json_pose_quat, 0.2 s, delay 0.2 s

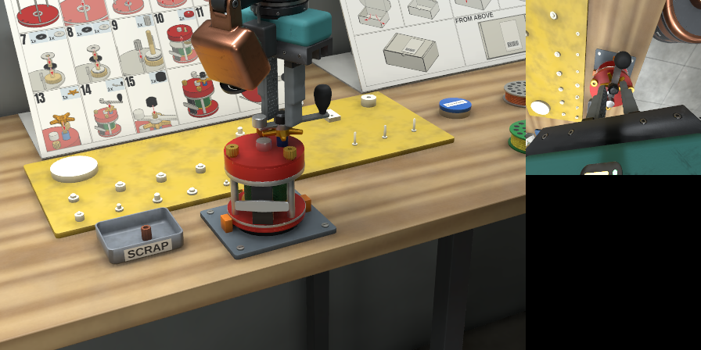R 577 278 144, 0 0 -100, -99 -10 0, 24. Base. Camera -62 898 515, 66 -60 -45, -69 -73 -3
{"arm": {"position": [0.577, 0.278, 0.144], "rotation": [0.000, -0.743, 0.670, -0.002], "gripper": 0.024}, "base": [0.000, 0.000, 0.000]}

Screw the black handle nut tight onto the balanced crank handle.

{"arm": {"position": [0.577, 0.278, 0.145], "rotation": [-0.001, -0.629, 0.777, -0.002], "gripper": 0.012}}
